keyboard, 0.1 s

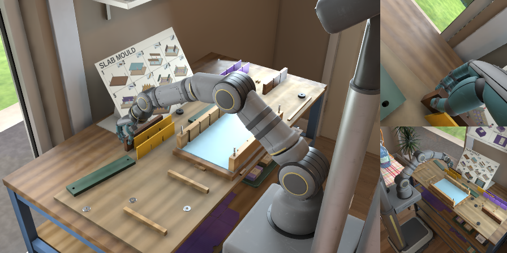R -217 827 1141, 1 100 0, -83 0 56, 10, tips 13 28 104, 18 51 105, 3 51 105. Base. Camera 879, 0 56 83, 100 1 0

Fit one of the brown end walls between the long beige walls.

> a4 s5 x10
